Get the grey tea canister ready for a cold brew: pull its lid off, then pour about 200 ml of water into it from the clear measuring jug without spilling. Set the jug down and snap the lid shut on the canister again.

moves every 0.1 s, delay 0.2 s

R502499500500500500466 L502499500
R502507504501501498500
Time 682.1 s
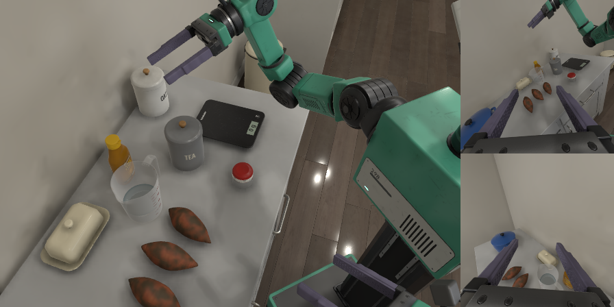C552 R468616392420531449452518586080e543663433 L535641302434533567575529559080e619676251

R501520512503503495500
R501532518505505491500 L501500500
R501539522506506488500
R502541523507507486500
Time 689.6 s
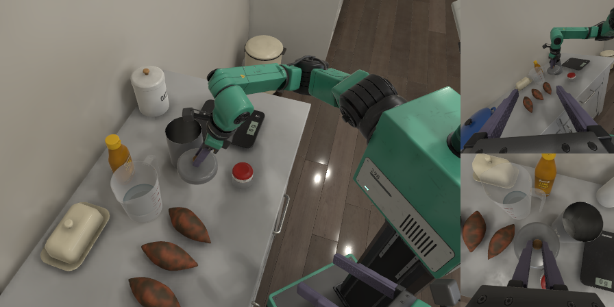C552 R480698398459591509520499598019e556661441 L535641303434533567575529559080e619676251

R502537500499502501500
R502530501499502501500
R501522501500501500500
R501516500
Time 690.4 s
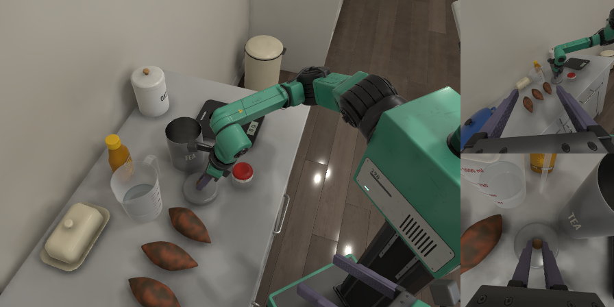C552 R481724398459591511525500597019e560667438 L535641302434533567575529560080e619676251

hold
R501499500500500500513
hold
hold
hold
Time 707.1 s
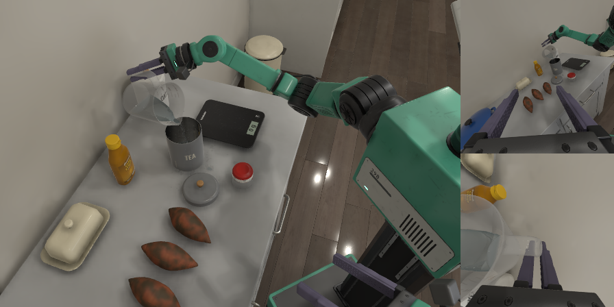C552 R434665447406532493467409525010e556672433 L535641303434533567575529559080e619676251

R491514507491501486500
R495510507491502486500
R507494504492508488500
R517479500494513491500
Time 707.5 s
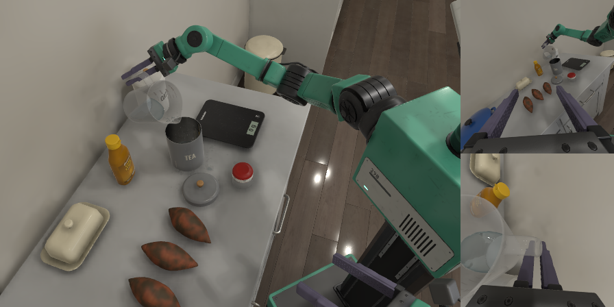C552 R429672450414549487450421536010e547662436 L535641303434533567575529560080e619676251

R521473495494515493500
R521474491493516493500
R518478487493516493500
R516481485492516494500
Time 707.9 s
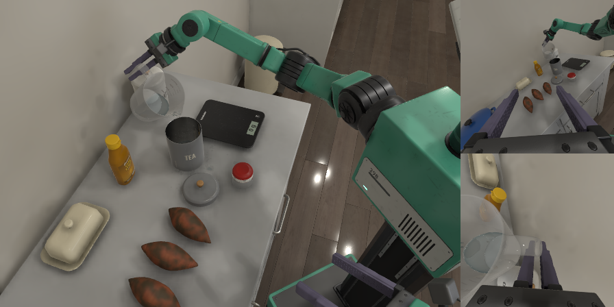C552 R434666451420560495447434553010e548655440 L535641303434533567575529559080e620676251

R515485483491515494500
R515487481491515494500
R515491479491516495500
R514494477491516496500
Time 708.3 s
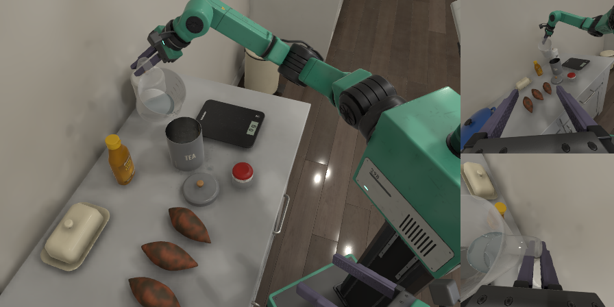C552 R440659445427568505456447572010e548651441 L535641303434533567575529559080e619676251

R512500475490515496500
R510504474490515497500
R508510474490515497500
R508514474489515498500
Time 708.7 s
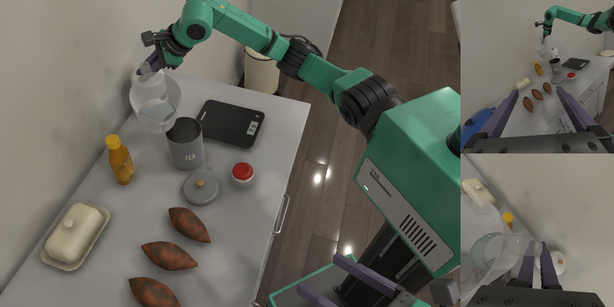C552 R445657435434574513472460587010e547648442 L535641303434533567575529559080e619676251

R507521474489516498500e495498498
R505527474489515499500e496500498
R503533476489515500500e496499498
R502539477489515500500e496495499
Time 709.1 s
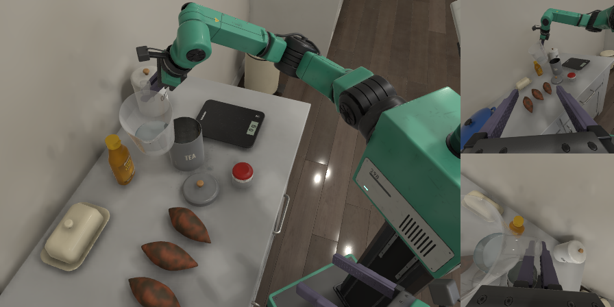C552 R448665424440578517494474596010e545645441 L535641303434533567575529560080e619676251

R500543479489514501500
R499547481489514501500
R498549485489514502500
R497548488490513502500
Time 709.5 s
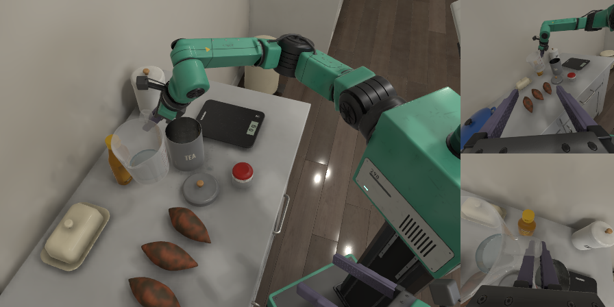C552 R448682414443580519517489598010e543644441 L535641303434533567575529560080e619676251

R498545489493509502500
R498540491495504502500
R500532495497501501500
R502524498
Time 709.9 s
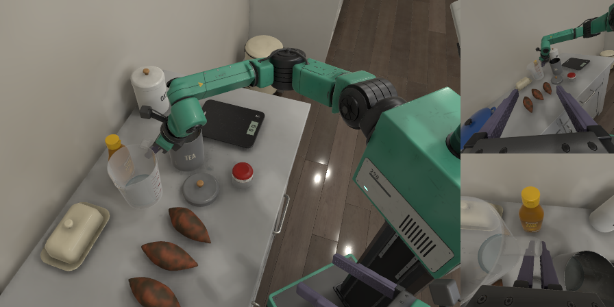C552 R446704409445581520536501593010e540652436 L535641303434534567575529560080e619676251

R502517499
R502511500
R501504500
hold
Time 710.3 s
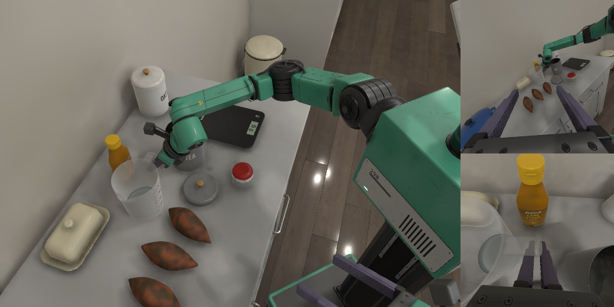C552 R446716408445581519537503593010e540658434 L535641303434533567575529560080e619676251

hold
R502498499
R502498499499500501522
hold
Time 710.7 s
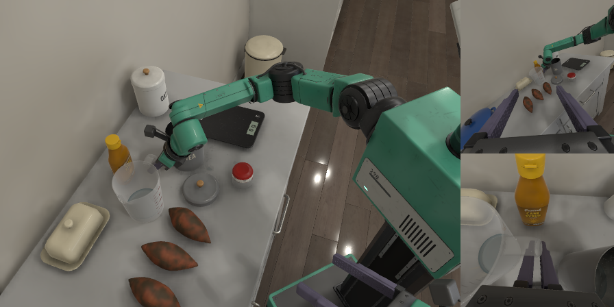C552 R445718408445581519537503593010e540659434 L535641303434533567575529559080e619676251

hold
hold
hold
hold
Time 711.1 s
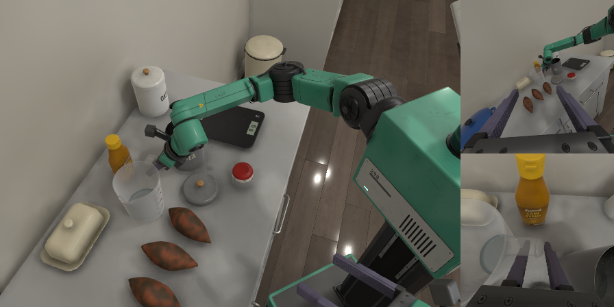C552 R446717407444581519537504593032e541659434 L535641303434533567575529559080e619676251

hold
hold
R502498500
R507491498
